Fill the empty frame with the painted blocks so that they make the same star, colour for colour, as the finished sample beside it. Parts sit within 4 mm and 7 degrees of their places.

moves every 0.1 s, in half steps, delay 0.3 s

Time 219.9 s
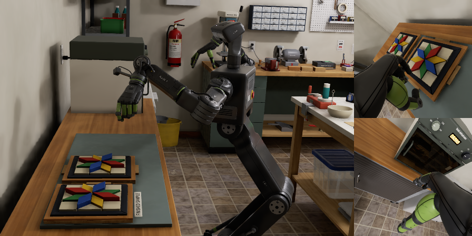C514 R543586877500600499400500507096t515488623i521606624m504606625r487607622l472604602e609590912 L456609659500600500539500592022t517479607i517427607m507457574r490460566l478461559e529595656

hold
hold
hold
hold
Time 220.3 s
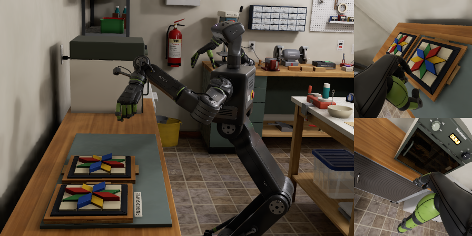C514 R543586877500600500400500507096t515488623i521606624m504606625r487607622l472604602e608590912 L456609659500600500539500592022t517479607i517427607m507457574r490460566l478461559e528594656

hold
hold
hold
hold
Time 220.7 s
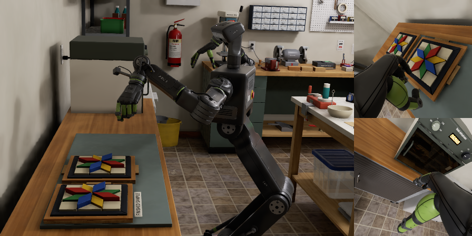C514 R543586877500600500400500507096t515488623i521606624m504606625r487607622l472604602e608590912 L456609659500600500539500592022t517479607i517427607m507457574r490460566l478461559e528594656

hold
hold
hold
hold
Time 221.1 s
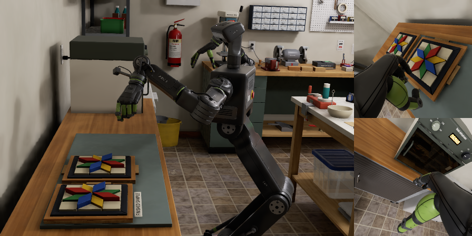C514 R543586877500600500400500507096t515488623i521606624m504606625r487607622l472604602e608590912 L456609659500600500539500592022t517479607i517427607m507457574r490460566l478461559e528594656

done
